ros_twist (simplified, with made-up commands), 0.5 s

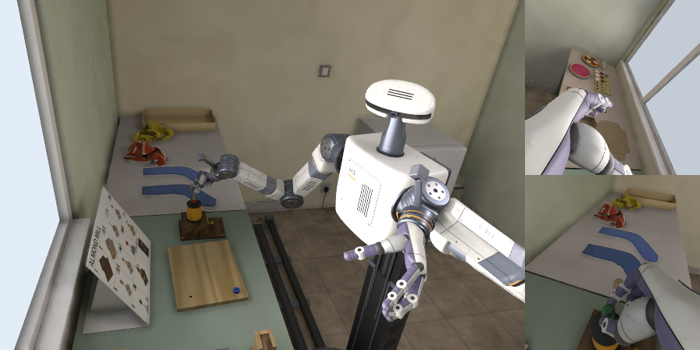R 493 -535 192, 52 -10 -85, -18 -98 0, 7, tips 15 31 124, 16 61 125, 7 45 63, -10 42 56, -22 41 51. L 452 436 572, 92 -6 -39, -3 -100 7, 96, tips 15 12 123, 21 -106 124, 4 -106 125, -13 -107 122, -28 -104 102. Base. Camera 858 826 1040, -38 -79 -48, -92 40 8

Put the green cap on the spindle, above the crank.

right_twist: {linear: {x: 0.000, y: -0.002, z: -0.017}, angular: {x: 0.00, y: 0.00, z: 0.00}}
right_gripper: {position: 0.000}
right_thumb: {thumb_x: 0.000, thumb_y: 0.000, thumb_z: 0.000}
right_index: {index_x: 0.000, index_y: 0.000, index_z: 0.000}
right_middle: {middle_x: 0.000, middle_y: 0.000, middle_z: 0.000}
right_ring: {ring_x: 0.000, ring_y: 0.000, ring_z: 0.000}
right_little: {little_x: 0.000, little_y: 0.000, little_z: 0.000}
left_twist: {linear: {x: 0.000, y: 0.000, z: 0.000}, angular: {x: 0.00, y: 0.00, z: 0.00}}
left_gripper: {position: 0.096}
left_thumb: {thumb_x: 0.000, thumb_y: 0.000, thumb_z: 0.000}
left_index: {index_x: 0.000, index_y: 0.000, index_z: 0.000}
left_middle: {middle_x: 0.000, middle_y: 0.000, middle_z: 0.000}
left_ring: {ring_x: 0.000, ring_y: 0.000, ring_z: 0.000}
left_little: {little_x: 0.000, little_y: 0.000, little_z: 0.000}
cmd_vel: {linear: {x: 0.000, y: 0.000}, angular: {z: 0.000}}
